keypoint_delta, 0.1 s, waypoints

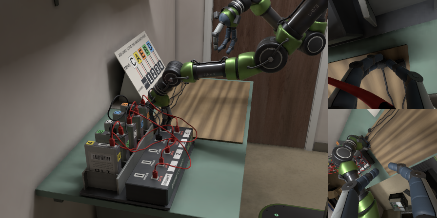R 207 374 1350, -33 92 -19, 70 38 61, 34, tips 0 -16 146, 12 21 147, -12 50 146. L -27 661 1252, 1 100 -6, -82 4 57, 13, tips 0 17 146, 12 -7 148, -12 -18 147. Base. Camera 690, -1 43 90, 100 2 0

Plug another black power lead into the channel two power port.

R500500500497498497503501503t500499500i500500500 L501504501511500493491501507t500493498i500494497m500508499 B500500500
